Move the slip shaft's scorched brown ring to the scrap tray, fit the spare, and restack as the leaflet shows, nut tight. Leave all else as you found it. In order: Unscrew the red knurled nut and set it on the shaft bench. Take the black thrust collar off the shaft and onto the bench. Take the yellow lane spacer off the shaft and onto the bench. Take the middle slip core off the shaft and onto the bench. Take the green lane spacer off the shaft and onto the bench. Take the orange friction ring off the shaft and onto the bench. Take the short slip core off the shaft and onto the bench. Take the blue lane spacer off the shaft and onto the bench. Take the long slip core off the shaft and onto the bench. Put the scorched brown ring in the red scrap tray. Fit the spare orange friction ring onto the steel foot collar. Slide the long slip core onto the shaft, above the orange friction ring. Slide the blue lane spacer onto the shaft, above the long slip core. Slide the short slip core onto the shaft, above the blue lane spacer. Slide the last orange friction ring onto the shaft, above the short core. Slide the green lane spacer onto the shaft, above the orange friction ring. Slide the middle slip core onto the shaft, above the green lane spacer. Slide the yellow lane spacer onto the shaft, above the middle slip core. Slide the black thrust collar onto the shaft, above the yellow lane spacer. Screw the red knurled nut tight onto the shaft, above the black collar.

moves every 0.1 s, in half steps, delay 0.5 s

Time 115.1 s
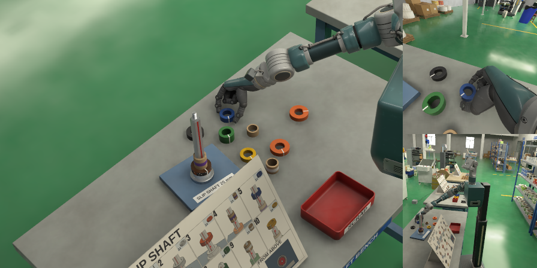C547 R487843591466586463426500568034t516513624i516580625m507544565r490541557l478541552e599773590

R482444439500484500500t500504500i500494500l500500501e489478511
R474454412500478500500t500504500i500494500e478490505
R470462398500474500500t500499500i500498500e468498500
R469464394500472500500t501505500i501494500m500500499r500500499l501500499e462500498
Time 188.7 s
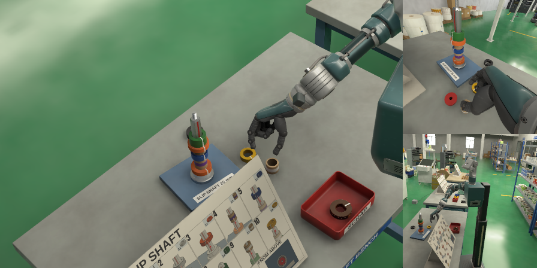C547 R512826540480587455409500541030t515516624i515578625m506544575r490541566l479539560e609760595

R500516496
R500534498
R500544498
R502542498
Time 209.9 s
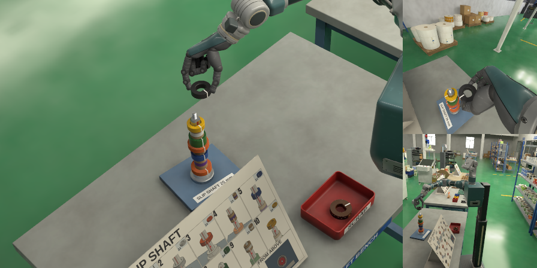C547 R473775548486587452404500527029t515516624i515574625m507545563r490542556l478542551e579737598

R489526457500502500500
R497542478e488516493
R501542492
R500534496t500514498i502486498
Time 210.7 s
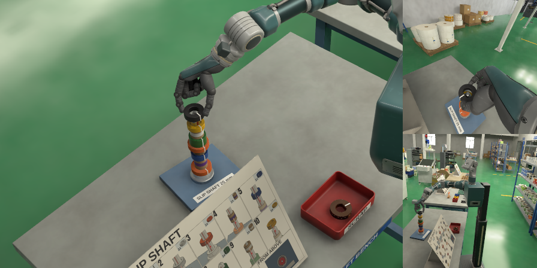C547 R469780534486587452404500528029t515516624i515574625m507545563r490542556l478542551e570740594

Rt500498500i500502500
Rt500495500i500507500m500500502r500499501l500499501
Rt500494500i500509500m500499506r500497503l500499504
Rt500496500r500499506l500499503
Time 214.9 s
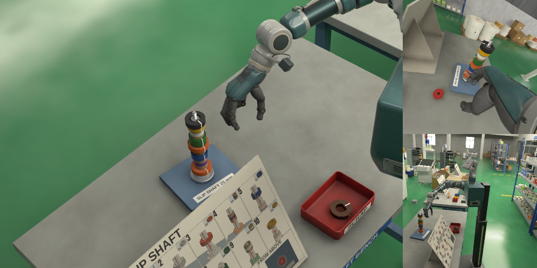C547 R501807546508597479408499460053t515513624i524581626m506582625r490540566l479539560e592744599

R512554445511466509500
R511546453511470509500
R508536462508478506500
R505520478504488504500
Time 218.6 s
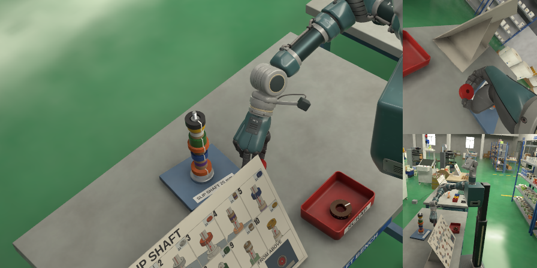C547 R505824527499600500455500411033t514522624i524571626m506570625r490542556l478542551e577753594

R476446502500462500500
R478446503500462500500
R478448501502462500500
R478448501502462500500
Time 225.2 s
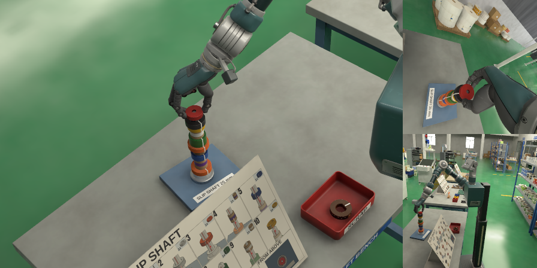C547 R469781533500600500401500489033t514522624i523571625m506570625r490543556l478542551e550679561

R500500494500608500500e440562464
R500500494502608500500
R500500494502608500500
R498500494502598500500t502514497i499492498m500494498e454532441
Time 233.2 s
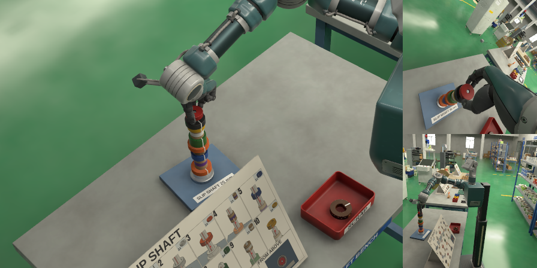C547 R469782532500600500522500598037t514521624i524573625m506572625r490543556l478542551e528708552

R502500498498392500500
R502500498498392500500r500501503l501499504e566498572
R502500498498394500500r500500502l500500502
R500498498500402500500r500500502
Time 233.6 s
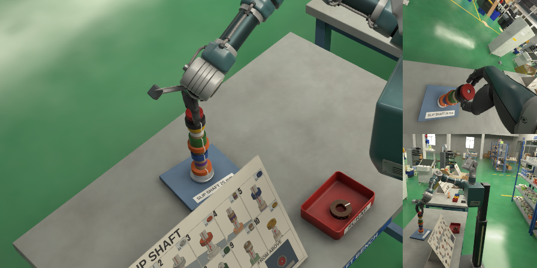C547 R469782532500600500470500595051t515515624i524581626m506580625r490542558l478540553e532704558

R500500498500412500500t500501500l500500501e542506537
R500500498498420500500e531498522
R498498498498430502500
R498498500498436502500e515522519
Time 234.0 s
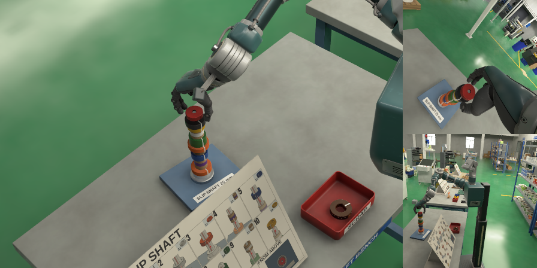C547 R469782532500600500411500545055t515512624i524582626m506582625r490541564l479539558e545701572

R500498500498440500500r500499501
R500500498498438500500
R500500496500434500500
R500500498500430500500e488570507
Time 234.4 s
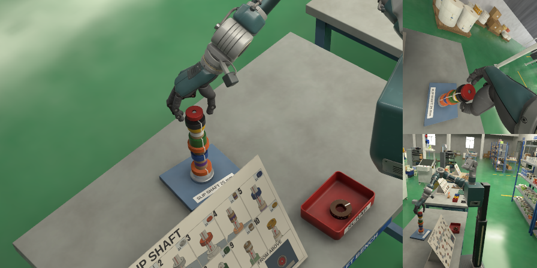C547 R469782532501600501401501483054t515512624i524582626m506582625r490541565l479539559e554701581

R500500496500422500500
R500500494500410500500
R500500496500400500500e441552458
R500500498500394500500
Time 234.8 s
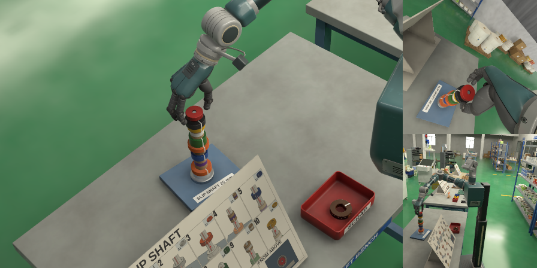C547 R469782532500600500416500446054t515512624i524582626m506582625r490540566l479539560e556710585

R500498496500392500500e421522423
R500500496500392500500
R500498496502392500500e420502397
R502500496502390500500
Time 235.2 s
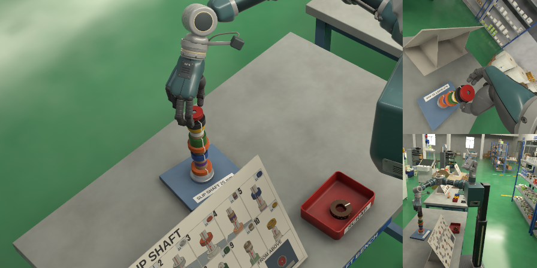C547 R469782532500600500466500406054t515512624i524581626m506582625r490540566l479539560e551724584

R502498498504400500500t500505500i500496500m500496500
R502498498504422498500t500510500i500490500m500490500
R502496500504446500500t500512500i500488500m500488500
R502498500504474500500t500502500i500498500m500499500
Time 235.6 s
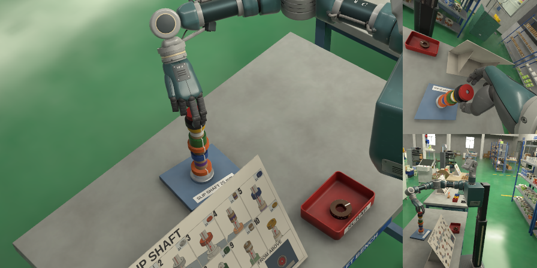C547 R469782532499600499543499410054t515512624i524581626m506582625r490540566l479539560e536729570

R502500500504492500500t501514497i499494498m500496498r500501498l500500499
Rt503530490i498486496m500489495r500500497l501500497
R502498498t505541483i498479494m499482493r500500497
Ri498479494r500500497l501501497e499486490
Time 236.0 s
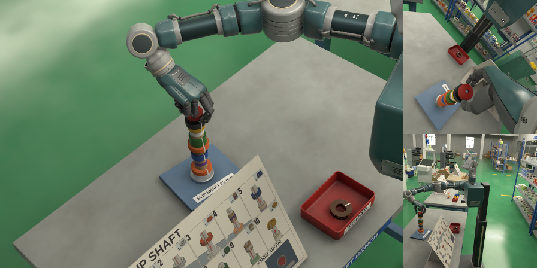C547 R469782532500600498586499450045t515517624i524577626m506577625r490540566l479539560e525729551

Rt505540483i498476493m499481493r500500497
Rt505539484m500482494r500500497l500500498
Rt505536486i497478494m500483495r500500497l500500498
Rt505533488i497482495m500486495l500500498
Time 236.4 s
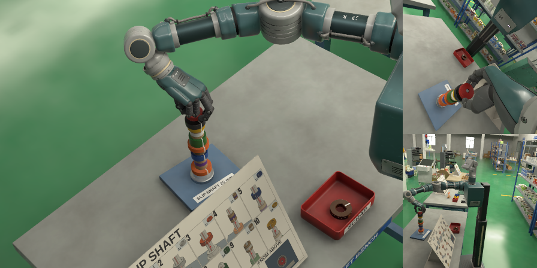C547 R468782532500600500592500460033t514524624i523573625m506571624r490540564l479539558e523728548

Rt504528491i497485496m500488496r500501497l500501498
Rt504524493i498487497m500490497l500501498
R504496500t503522494m500491497
Rt503521494i499487497m500492497r500501499l500501499
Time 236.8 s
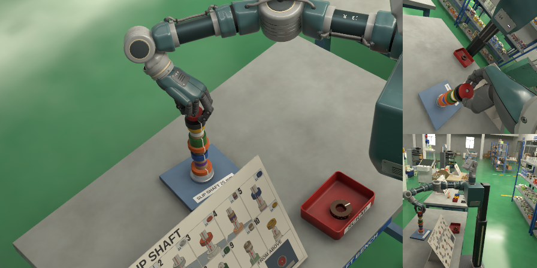C547 R468782532500600500592500460032t514524624i525572625m505570624r490540561l479540555e523726547

Ri499488497l500501499
Rt503523494i499487497m500491497r499501499
R504498498500504500500t504527492i498484496m500488496r499501499
R504498498500536500500t504528491
R504498498500576500500r500501499
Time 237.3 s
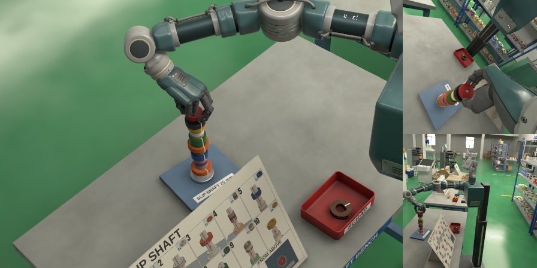C547 R469782532500600500592500460033t514523624i523572625m505570625r490541557l478541552e523726548

R504498500500600502500e544504589
R504498498500608500500e564494598
R504498498500610500500
R504500496500610500500t505527492i499485497m500489497e580488591
R504500496500608502500
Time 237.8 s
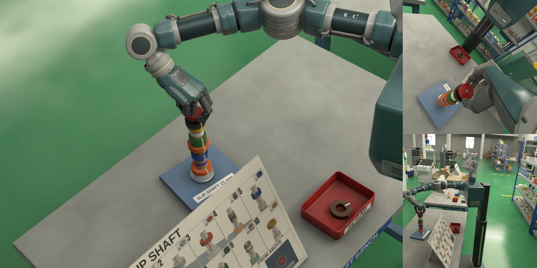C547 R468782532500600500583500445033t514523624i524572625m506570624r490542556l478542551e524726550

R506500496500608502500t506526493i498486497m500490497e576464565
R506500494498602502500t506524493i498487497
R504500494498596502500t506522494i498488497m500491497e547434523
R504500494500586500500i499489497m500492497
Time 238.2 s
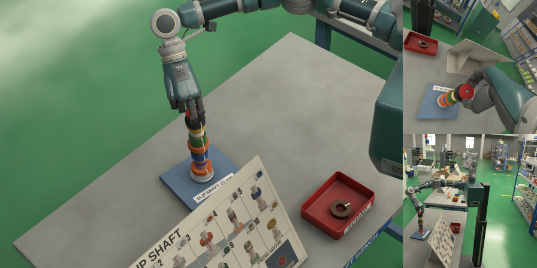C547 R468782533500600501530501405033t513523624i523572625m506570624r490543556l478542551e536725570

R504500492500574500500t506521494
R504500492502564500500t506522494
R504500492502560500500t506526493i498487497m500490497e482386429
R503500492502552500500t506528491i498485496m500489496e470382400
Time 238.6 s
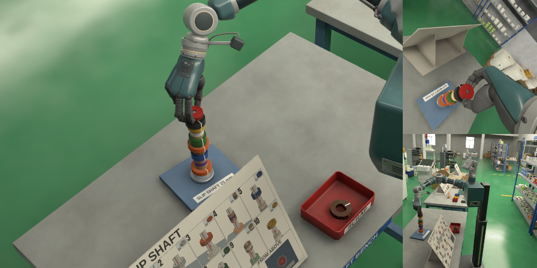C547 R468782533500600500447500415033t513523624i524571626m506570625r490543556l478542551e551718584

R502498494502542500500m500488496e470404398
R504498494500538500500t507528491e480444429
R504498494500538500500e490480467
R502500494502536500500e496504500
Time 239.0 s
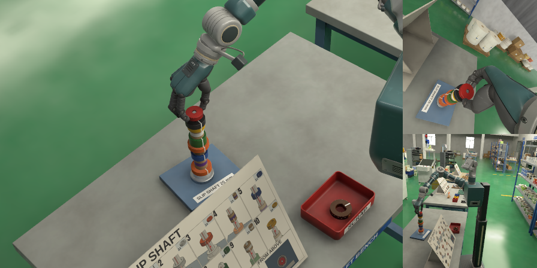C547 R469782533500600500414500449033t513523624i524572625m506570624r490543556l478542551e555699580

R503500492502540500500e495522518
R503500490500564500500e488544529
R501500490500588500500t505527492m500489497e474564530
R501500490502602500500e457572511
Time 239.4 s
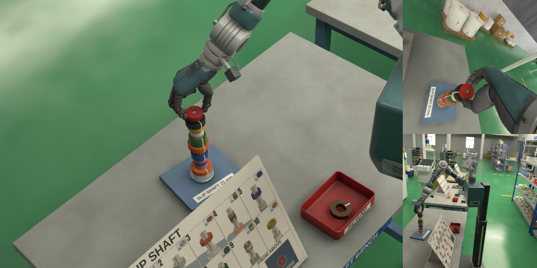C547 R469782533500600499401500484033t514523624i523572625m506570624r490543556l478542551e550680562

R499500490502606500500e444578494
R499498490502608500500t506526492i498486496m500490496e439590486
R499500492502608500500t506525493i498487497e440574468
R498500494502608500500t506524493e441550444
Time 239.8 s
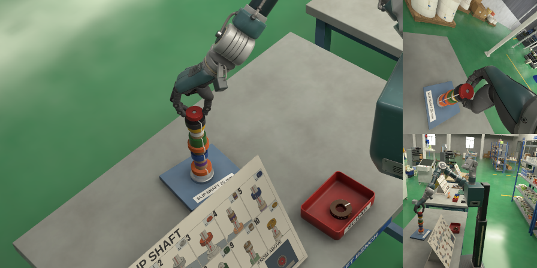C547 R469782533500600499403500524033t515523624i523572625m506570624r490543556l478542551e549683565

R496498494502606500500t505520495i499490498m500493498
R496498494500588500500t502508498i500496499m500497499
R498498496500564500500t500499500i501500500m500499500
R498498496502536500500t501498500i500501500m500500499
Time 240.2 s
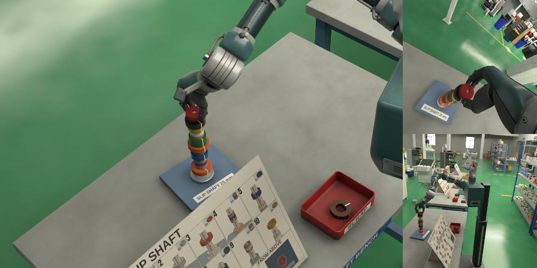C547 R469782533500600499447500585033t514523624i523572625m506570625r490543556l478542551e539699565

R498498496502508500500t501498500m500501500e493500488
R500498496500462498500t502498500i499502500m500502500e511482513
R500500498500420498500t501495500i500505500m500504500r500500501l500500501
R502500498500398500500t501492500i500510500m500509500r500499504l500499504e542472557
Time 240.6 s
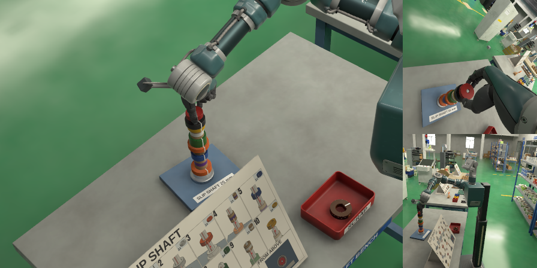C547 R469782532499600499513501599035t513522624i523573625m506571625r490543556l478542551e529708555

R502500498500392500500i501507500m501509500l500499503
R502498498498392500500i500502500m501504500r500498506l501498505e560480570
R502500498498392500500i500499500r500500504l500500503
R502500498500392500500r500501503l500500503
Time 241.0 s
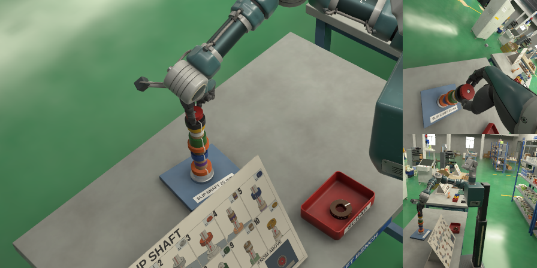C547 R469782532500600500504500600041t514519624i523575625m506574625r490543556l478542551e529708554

R502500496500394500500r500500502e564508564
R500500496498404500500
R500498498498414500500r500499501l501500501e542500533
R500500498498422500500r500500501
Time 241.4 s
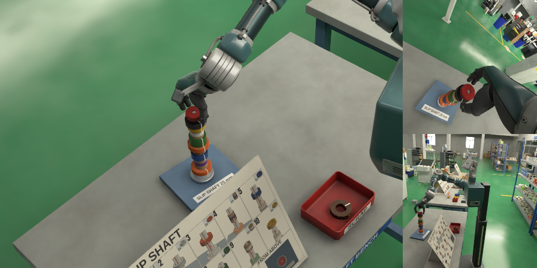C547 R469782532500600500432500574055t515512624i523582626m507582625r490541562l478540556e539703567

R498498498498430502500r500500502e521510519
R498500500498436502500r500499501l500499501
R498498500498438502500e509538519
R500500498498436500500
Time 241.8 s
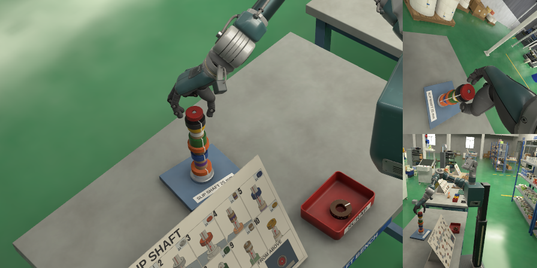C547 R469782532501600501400501509055t515512624i523582626m507582625r490541564l478540558e551704580

R500500496500432500500
R502502496500428500500
R500500496500418500500e471562488
R500500496500406500500
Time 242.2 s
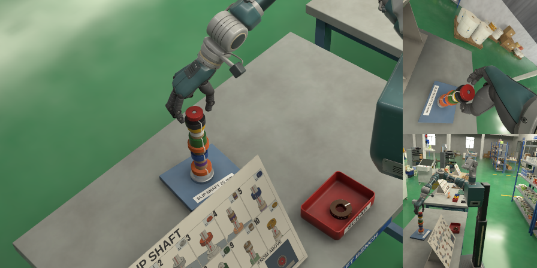C547 R469782532500600500409500459055t515512624i523582626m507582625r490540566l479540559e556706584

R500498496500398500500
R500500496500394500500e424530433
R500498496500392500500
R500498496502390500500
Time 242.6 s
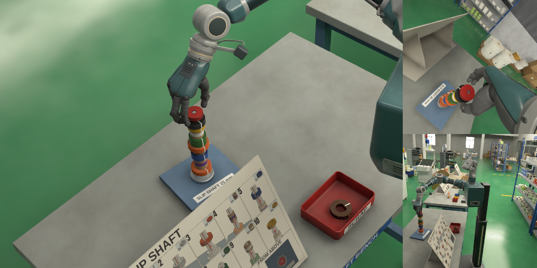C547 R469782533500600500440500420055t515512624i523582626m507582625r490540566l478539559e555719586

R502500496502390500500e421502395
R502500496502392500500t500501501
R500496498504406500500t500507501i500494500m500494501
R502498498504428500500t500512500i500488500m500489501
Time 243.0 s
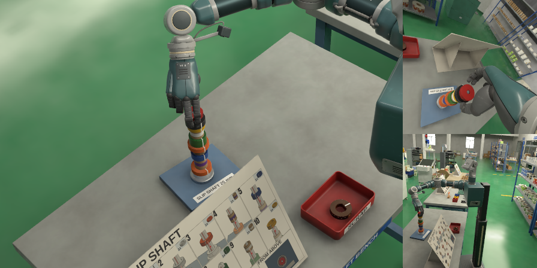C547 R469782533500600499510499401055t515512624i523582626m507582625r490540566l478539559e543728577

R502498500504456500500t500511500i500488500m500488500
Rt501506499i500497499m499497499e486478471
R502498500504496500500t502520495i499491498m499493497r500501498l501500498
Rt503535487i498483495m499486494r500500497
